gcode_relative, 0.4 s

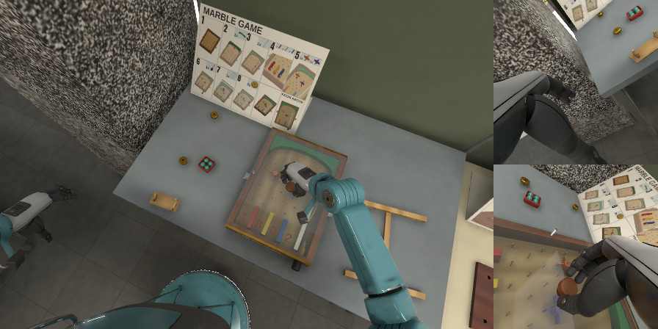R 414 -382 85, 0 4 -100, 93 36 2, 30, tips 15 24 125, 25 68 126, 6 69 125. L 371 241 127, 0 0 -100, -95 32 0, 96, tips 15 12 123, 21 -106 124, 4 -106 125. Base. Camera 183 -222 808, 39 -5 -92, -9 -100 1

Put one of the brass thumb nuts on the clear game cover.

T1 G91 G1 X20.2 Y49.2 Z29.0 A-0.5 B0.2 C6.4 S42.6
T1 M100 (index) -0.9 -0.4 0.8
T1 M100 (middle) 1.0 0.6 0.8
